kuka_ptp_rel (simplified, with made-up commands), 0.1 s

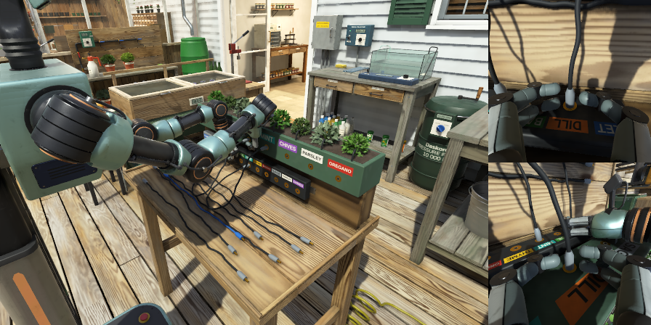R joints 49 -14 60 28 -92 -74, 671 30 176, 16 63 -76, -2 77 64, 25, tips 0 -21 129, 12 20 130, -12 20 130. L joints 46 -8 55 -1 -92 -86, 669 138 55, 14 -10 -99, 3 100 -9, 24, tips 0 21 130, 12 -20 130, -12 -20 130. Torso joints 708. Base. Camera 13 -790 629, 55 69 -47, 77 -63 -3

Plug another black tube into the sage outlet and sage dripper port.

R: PTP_REL {A1 -0.45, A2 0.81, A3 3.29, A4 0.60, A5 -2.44, A6 1.39}
R: GRIP(24.3)
L: PTP_REL {A1 -1.47, A2 -0.19, A3 4.87, A4 -0.30, A5 -3.39, A6 -0.20}
L: GRIP(24.2)
